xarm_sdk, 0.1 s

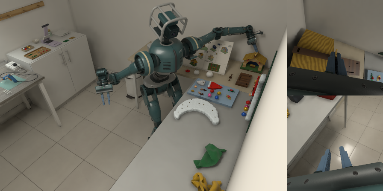R 166 -572 228, 63 -22 -74, -34 -94 0, 25. L 214 839 204, 64 7 -77, 45 -84 30, 4. Base. Camera 1233 -809 1148, -69 34 -64, 48 87 -6
right.set_servo_cartesian([165.9, -571.7, 228.1, -179.8, -42.0, -19.7])
right.set_gripper_position(195)
left.set_servo_cartesian([214.2, 838.9, 204.2, 158.8, -34.6, 40.5])
left.set_gripper_position(29)
base.move(0.0, 0.0, 0.0)

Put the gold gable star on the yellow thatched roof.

left.set_servo_cartesian([213.7, 839.8, 202.2, 158.8, -34.5, 40.5])
left.set_gripper_position(2)
base.move(-0.2, -0.1, 0.0)
